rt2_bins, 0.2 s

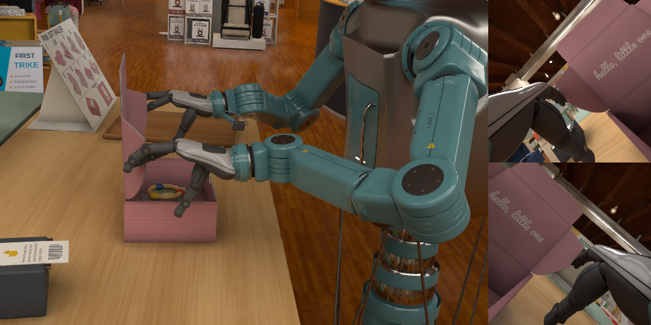R 562 -149 909, 71 4 -71, 71 2 71, 96, tips 15 -12 123, 19 104 125, 4 106 125. L 563 223 909, 71 -4 -71, -71 2 -71, 96, tips 15 12 123, 19 -106 124, 4 -106 126. Base. Camera 585 1303 1310, -15 -94 -31, -99 14 6

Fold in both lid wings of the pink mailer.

0 118 140 129 128 128 128 0 128 128 128 129 128 128 128 128 128 119 116 128 129 127 127 0 128 128 128 129 128 128 128 128 128 128 128 128
